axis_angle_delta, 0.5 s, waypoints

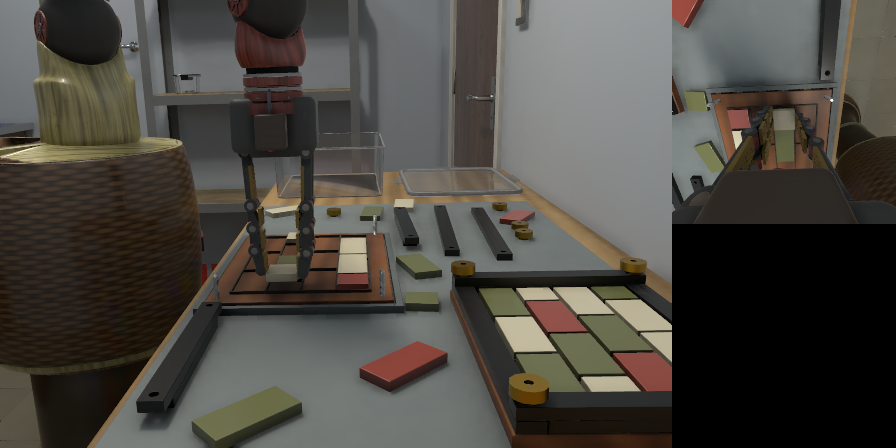R 264 -462 64, 0 0 -100, -95 31 0, 35. Camera 140 -1132 268, 26 93 -24, 96 -28 -3

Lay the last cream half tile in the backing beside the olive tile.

position: 0.0 -0.1 -1.2; rotation: -0.31 0.58 -0.75 0.1; gripper: 2.2
